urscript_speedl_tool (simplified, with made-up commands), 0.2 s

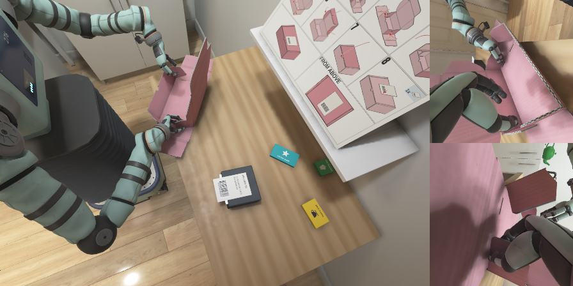R -127 749 392, 70 67 24, -32 0 95, 0, tips 13 27 103, 17 38 104, 4 36 102. L -160 664 604, 55 83 11, -12 -5 99, 34, tips 12 -16 104, 18 -63 105, 4 -63 105. Base. Camera 1506, 1 92 39, 100 -1 0

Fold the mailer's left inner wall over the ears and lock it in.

right: speedl(in_tool([-0.001, 0.001, 0.002, 0.00, 0.00, 0.00]), a=5)
right: rq_move(255)
right: set_thumb([0.000, 0.000, 0.000])
right: set_index([0.000, 0.000, 0.000])
right: set_middle([0.000, 0.000, 0.000])
left: speedl(in_tool([-0.119, 0.007, 0.079, 0.42, 0.18, 0.85]), a=5)
left: rq_move(149)
left: set_thumb([0.000, 0.000, 0.000])
left: set_index([0.000, 0.000, 0.000])
left: set_middle([0.000, 0.000, 0.000])
set_base([0.000, 0.000, 0.00])
